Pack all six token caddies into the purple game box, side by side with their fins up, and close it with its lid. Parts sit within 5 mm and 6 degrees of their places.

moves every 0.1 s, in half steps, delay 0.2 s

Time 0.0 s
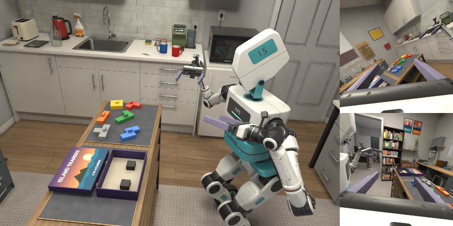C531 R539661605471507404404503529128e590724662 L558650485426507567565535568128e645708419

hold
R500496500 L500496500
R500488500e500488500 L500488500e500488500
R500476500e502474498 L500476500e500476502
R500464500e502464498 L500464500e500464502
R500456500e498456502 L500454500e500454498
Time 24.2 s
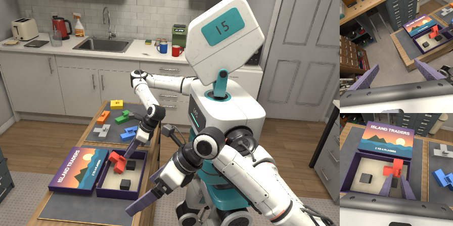C531 R463699475451587502505500600028e472635544 L490646371442581512537513592128e586628329

R478526501
R482520500
R488512500
R494508501
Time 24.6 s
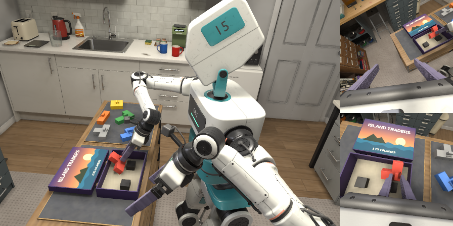C531 R459704475452587503505500600028e472638545 L490646371442581512537513592128e586628329

hold
hold
hold
R500500500500500500472
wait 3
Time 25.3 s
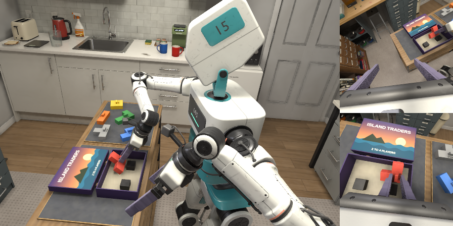C531 R457706475451587502505500600028e473639546 L490646371442581512537513592128e586628329

hold
hold
R500492500
R500478500
R500458500
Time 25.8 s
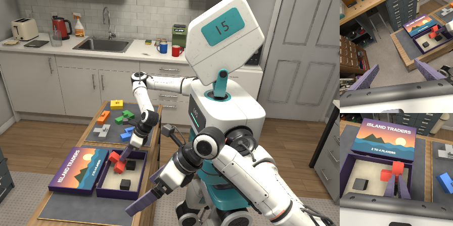C531 R457706475452587502505500600011e473639546 L490646371442581512537513592128e586628329

R500440500
R500440500499500492500
R504454498499500480500
R503468494500502472500e501476504
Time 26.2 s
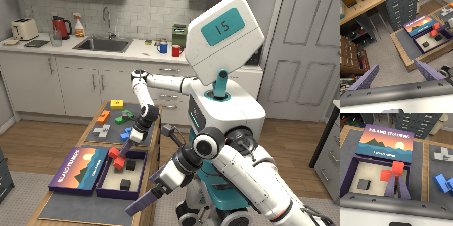C531 R457697475452587502505500600011e473634547 L490646371442581512537513592128e586628329

R500476488500502468500 Le500500500
R500482482498502466500
R497486478498502466500
R495490476498502466500
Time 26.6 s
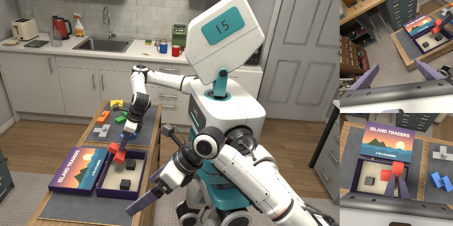C531 R458689474470595502505499600011e473630547 L490646371442581512537513592128e586627329

R495494474496502466500
R494500472496500468500
R495504474498500468500
R495512478498502470500
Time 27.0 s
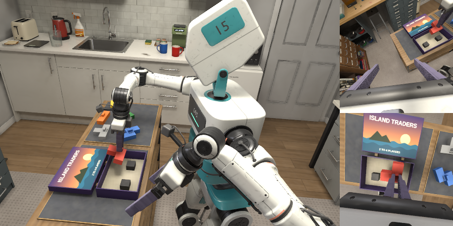C531 R457687469493600501507500600011e471631542 L490646371442581512537513592128e586628329

R496520482497502476500
R497526490498500486500
R499528496499500494500
R500526498
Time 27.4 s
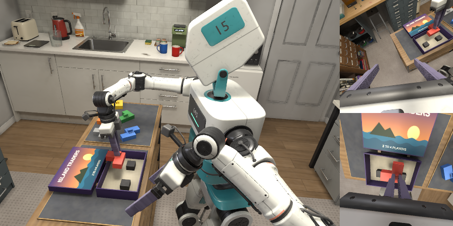C531 R456689464519598498507500600011e470634534 L490646371442581512537513592128e586628329

R500518500
R500510500
hold
hold
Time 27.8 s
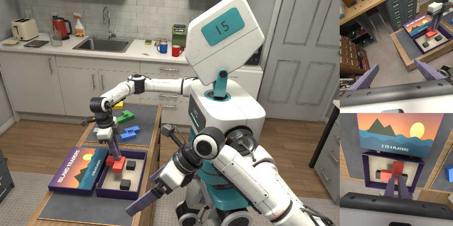C531 R456695463521598498507500600011e470637533 L490646371442581512537513592128e586628329

hold
R500502500
R498506500
R498510502
R500510502
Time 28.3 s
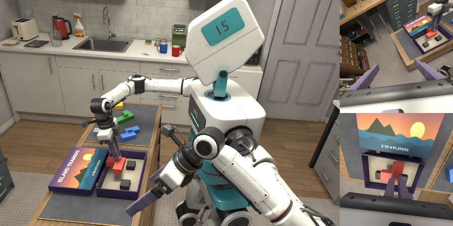C531 R456696463521598498507501600011e470637534 L490646371442581512537513592128e586628329

R500510500
R498510498
R498510498
R498510500
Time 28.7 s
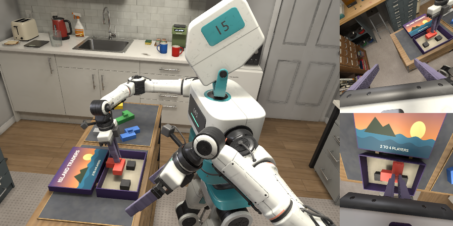C531 R456698463521598498507500600011e470638534 L490646371442581512537513592128e586628329

R498510500
R498510500
R500510500
R500510500
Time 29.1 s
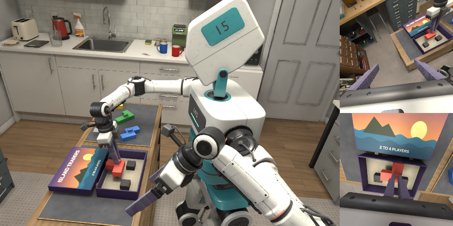C531 R455700463521598498507501600011e470639534 L490646371442581512537513592128e586628329

R500510502
R500510500
R500510500
R500510500
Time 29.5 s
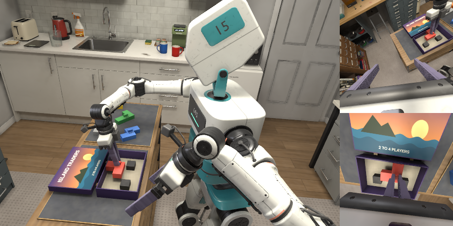C531 R455702463521598498507500600011e470640534 L490646371442581512537513592128e586628329

R500510500
R500510500
R500510500
R500510500
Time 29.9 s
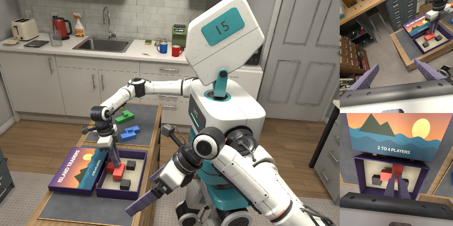C531 R455705463521598498507500600011e470642534 L490646371442581512537513592128e586628329

R500510500
R500510500
R500510500
R500510500
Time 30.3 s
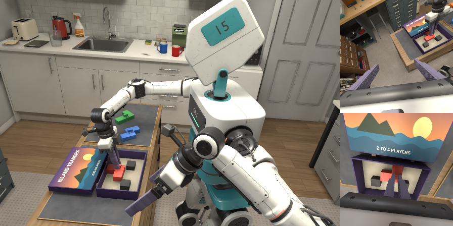C531 R455707463521598498507500600011e470643534 L490646371442581512537513592128e586628329

R500508500
hold
hold
R500500500
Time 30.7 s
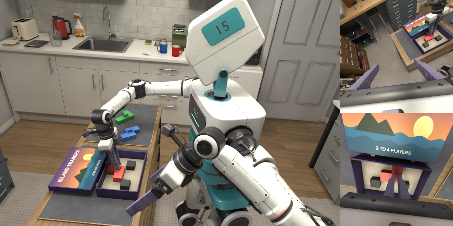C531 R455708463521598498507500600011e470643534 L490646371442581512537513592128e586628329

hold
hold
hold
R500500500500500500517
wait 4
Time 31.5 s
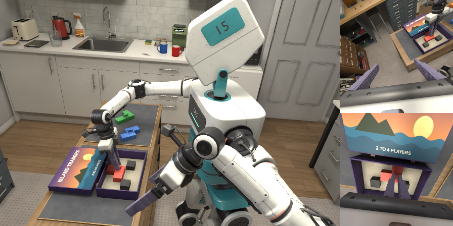C531 R455708463521598498507500600017e470643534 L490646371442581512537513592128e586628329

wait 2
R500490500
R500476500
R497458506500502500500
R492446519502506502500
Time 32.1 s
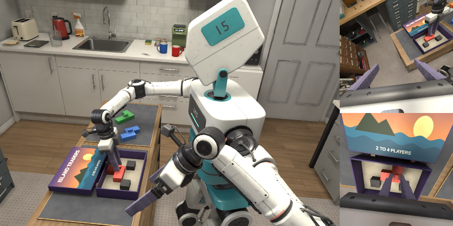C531 R455708463521598498507500600028e470643534 L490646371442581512537513592128e586628329

R483450538501516506500
R475464560501526510500
R469476573504532512500
R467482575504534512500
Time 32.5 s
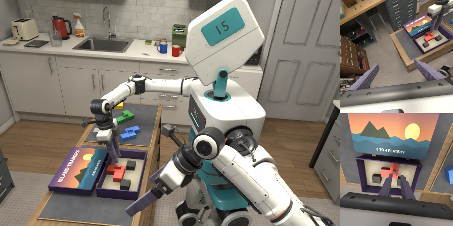C531 R453698467519598497513500599028e471638538 L490646371442581512537513592128e586628329

R467486575505534511500
R467490577506532513500
R468492579508532513500
R468494581507534511500
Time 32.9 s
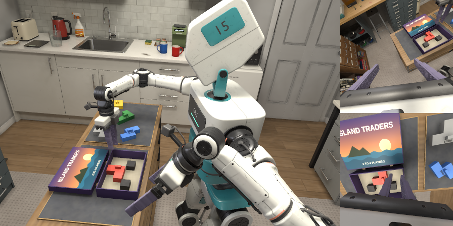C531 R446693484509600496538500593028e475635553 L490646371442581512537513592128e586628329

R470494578507534511500
R470496578509532511500
R468496581511532509500
R468498581509534509500
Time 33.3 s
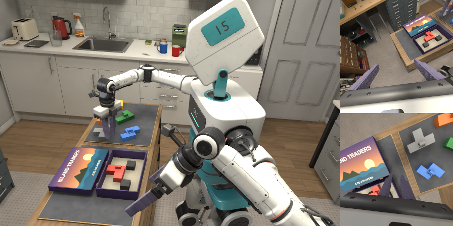C531 R440692499500600500557500582028e480634564 L490646371442581512537513592128e586628329

R468498581511534511500
R470498582511534509500
R472500580511534509500
R472502582513532506500
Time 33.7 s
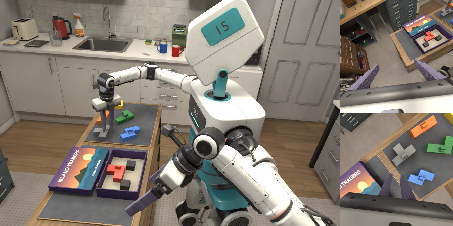C531 R433691519493599509578500562028e485633570 L490646371442581512537513592128e586628329

R470504582515532506500e507490507
R470504582515534506500
R472504580513534506500
R474506580513532504500
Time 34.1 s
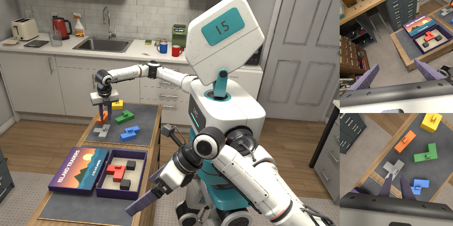C531 R427691535491598519590500543028e488632574 L490646371442581512537513592128e586628329

R474508582514532502500
R474508580514534502500
R474512578514534502500
R476516578514532502500
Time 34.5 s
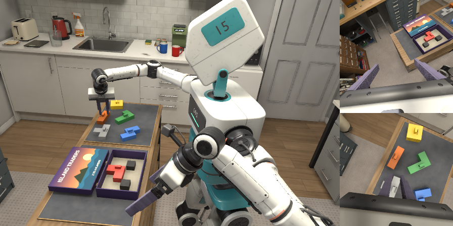C531 R421692555495595532599499516028e488632574 L490646371442581512537513592128e585628329

R479524571514528500500
R481530559512526500500
R488540536508516501500
R496548515
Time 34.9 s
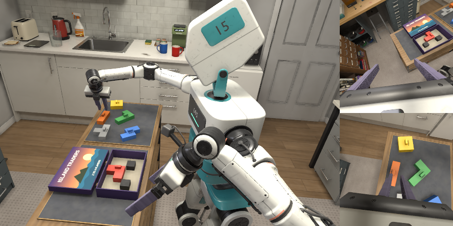C531 R416695570503592540600500494028e484634569 L490646371442581512537513592128e585628329

R498544502
R498532498
R500522498
R500514500
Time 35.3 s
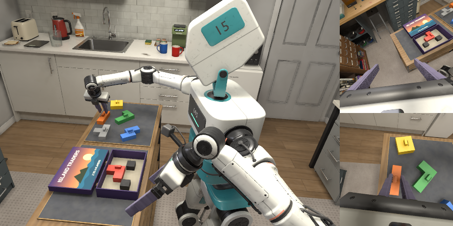C531 R414705577507590544599500484028e482638566 L490646371442581512537513592128e585628329

R500508500
hold
hold
hold
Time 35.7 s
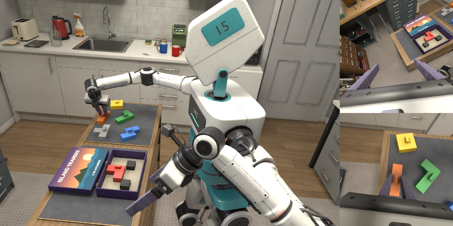C531 R414709577507590544599500484028e482639566 L490646371442581512537513592128e585628329

R500498500500500500472
hold
hold
hold
hold
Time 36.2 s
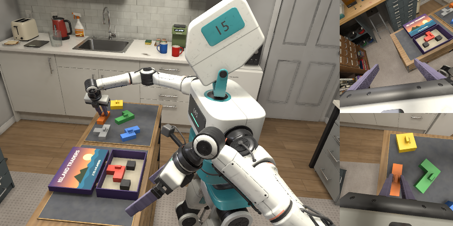C531 R414709577507590544599500484016e482639566 L490646371442581512537513592128e585628329

R500488500
R500470500
R501450496
R505434489
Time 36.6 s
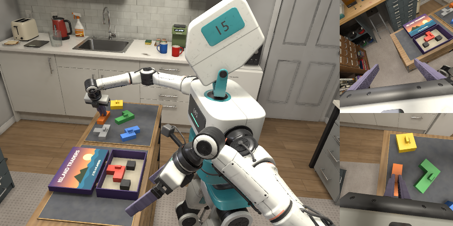C531 R414708577507590544599500484011e482639566 L490646371442581512537513592128e585628329

R513434460500490500500
R525444428500478498500
R533460411500470498500
R534470403500466498500e507486509
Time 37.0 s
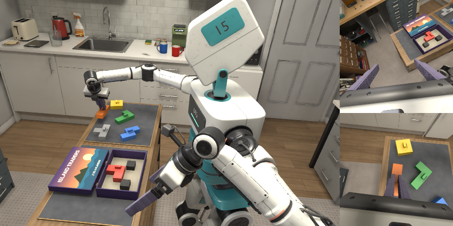C531 R415695573505590544599501487011e483634568 L490646371442581512537513592128e585628329

R536478401500466500500e500486500 Le502498500
R535482399500466498500e495480491
R535488397500466498500e492470485
R535488395500466498500e487462475
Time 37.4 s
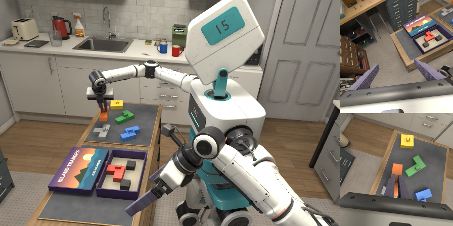C531 R421688555496589545600501509011e485631570 L490646371442581512537513592128e586627329

R537490394498464498500e484466470
R537492396498466498500e484468466
R535494397500466498500e481474460
R535494397500466500500e478484452
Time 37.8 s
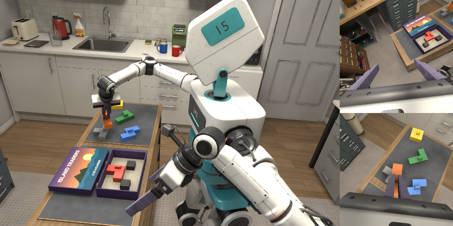C531 R430685530483589542593500538011e482624565 L490646371442581512537513592128e585628329

R535496395500466500500e479476448
R535496395498466498500e483466444
R537496396498466498500
R537498396500464500500
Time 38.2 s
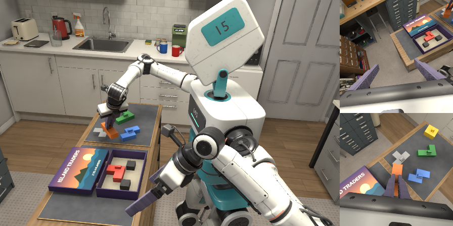C531 R438684507473589536580500560011e477618555 L490646371442581512537513592128e585628329

R535500395500464500500
R537502394500466500500
R537502394498466498500
R537504394498466498500
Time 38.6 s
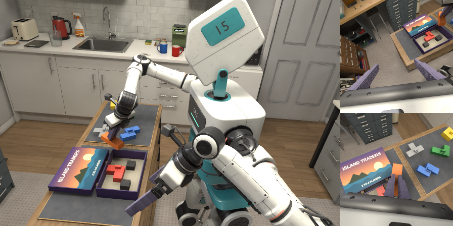C531 R446683484464589528561499579011e473615540 L490646371442581512537513592128e585628329

R537504396498466500500
R537506396498464500500
R539510394500464500500e506498423
R537512396500466500500
